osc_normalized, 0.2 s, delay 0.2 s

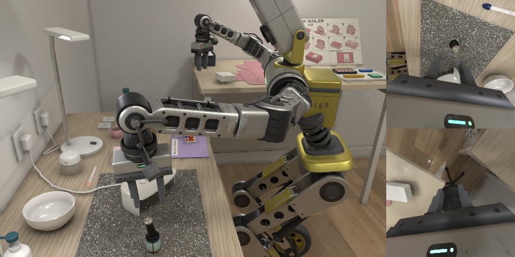R 386 -376 918, 0 0 -100, 50 87 0, 35. L 376 608 882, -5 -13 -99, 95 29 -9, 42. Base. Camera 199 1172 1314, 13 -90 -42, -99 -15 0

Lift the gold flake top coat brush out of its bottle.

[0.000, 0.000, 0.000, 0.000, 0.000, 0.000, 0.36, 0.001, 0.019, -0.030, 0.000, 0.000, 0.000, 0.24, 0.000, 0.000, 0.000]
